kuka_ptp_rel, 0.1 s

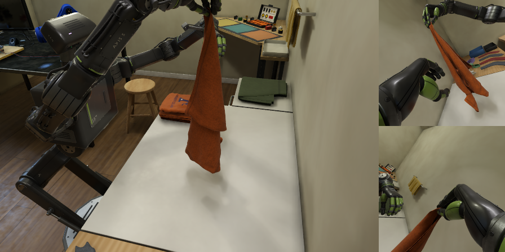R joints 131 26 -78 48 133 -59 -21, 546 -62 620, 37 60 -71, 38 60 70, 0, tips 12 40 125, 19 51 126, 3 51 126, -12 44 120, -28 49 109. L joints 97 51 -62 80 137 -63 -35, 516 153 398, 15 -62 -77, -29 72 -63, 36, tips 15 -22 125, 21 -73 126, 4 -73 125, -13 -72 122, -27 -74 110. Torso joints 323. Base. Camera 697 -836 776, -22 80 -56, 97 25 -2

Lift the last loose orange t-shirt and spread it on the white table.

R: PTP_REL {A1 0.66, A2 0.58, A3 -1.29, A4 1.93, A5 -1.71, A6 1.94, A7 2.48}
L: PTP_REL {A1 -0.45, A2 1.02, A3 -0.70, A4 2.33, A5 -0.70, A6 3.26, A7 3.62}
L: GRIP(34.8)
